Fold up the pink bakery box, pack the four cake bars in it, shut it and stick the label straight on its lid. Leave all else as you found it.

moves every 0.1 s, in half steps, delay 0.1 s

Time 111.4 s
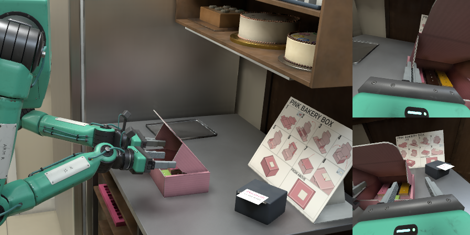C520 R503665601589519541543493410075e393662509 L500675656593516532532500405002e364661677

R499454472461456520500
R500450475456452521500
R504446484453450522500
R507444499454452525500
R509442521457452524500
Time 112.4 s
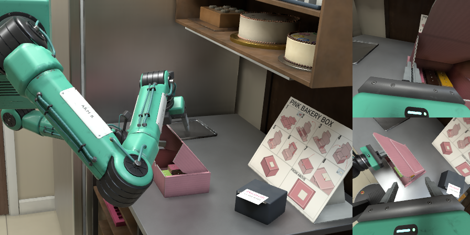C520 R505640604522584550598481489075e481623490 L500675656593516532532501405002e364661677

R500482607461456520500
R495496619462460518500
R494502593472470514500
R495500545487486507500
R499498506
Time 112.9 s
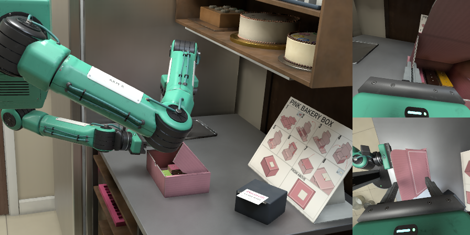C520 R506636631491598520595502531075e500609531 L500675656594516532532501405002e364661677

hold
hold
R498500499500500500500
R497504501
R496530500499500497500
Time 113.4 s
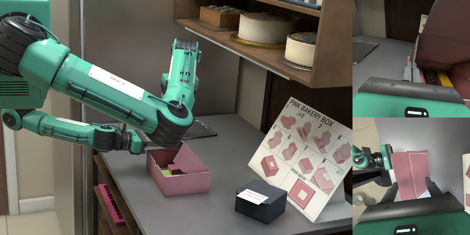C520 R506636632490598519595503532075e500609533 L500675656593516532532501405002e364661677

R492556498500500496506
R489556496504500489500
R490546497506500481500
R493540496507502474500
R495540497508502477500
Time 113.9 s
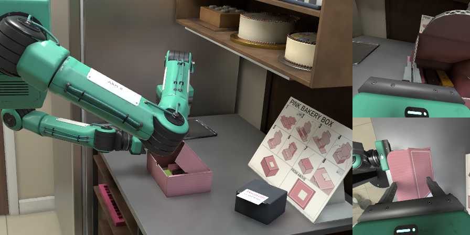C520 R503646631496598521594497533082e497614530 L500675657593515533533502406002e364661677

R500548500503500490500
R508556502500500504494
R514552503497502510500
R516540504499502506489
R512526502500500500500
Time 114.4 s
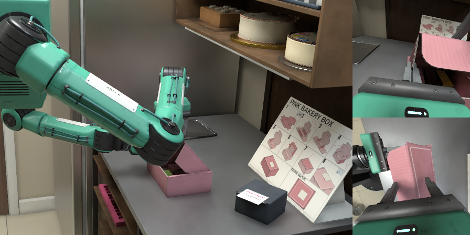C520 R504659632500598522594493532076e494619528 L500675657593515533533501406002e364661676

R511516501501500494489
R509508500504500489500
R504508500504500489490
R504504500502500492500
hold
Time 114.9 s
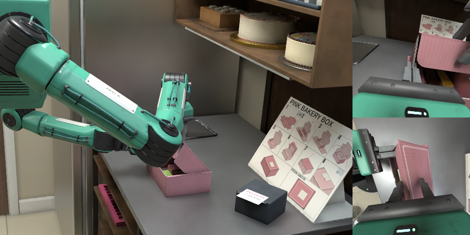C520 R507662633505597524594487532045e494620528 L500675656593515532533501405002e364661677

hold
R498504499 L498496499498502499520
hold
R498504499500500500503
hold
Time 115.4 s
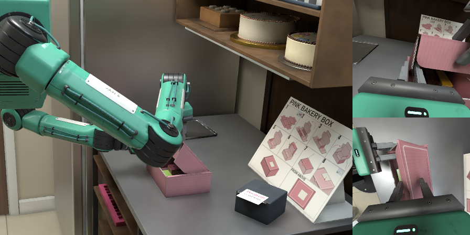C520 R507663633506597524594486532045e493620528 L500675656594516532532501405022e364661677

hold
R500502500500500500497
L478496494
L444490485
R495508497504500493500 L424482485498500503500
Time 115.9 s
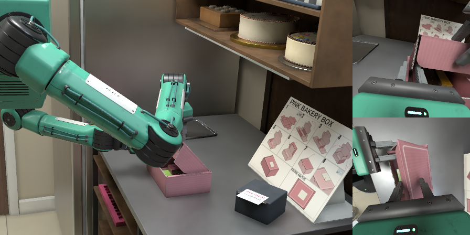C520 R507663633506597524594486532046e493620528 L499675656594516531532500405022e362661677

R490518497507498479500 L421476495496498511500e439478514
R485528494509498471500 L437470518492498523500e460478530
R485530494510498469500 L456464542488498537500e487480552
R488530493512500470500 L470460554486498545500e517482569
R490530494512500470500 L472458558484498549500e536482575
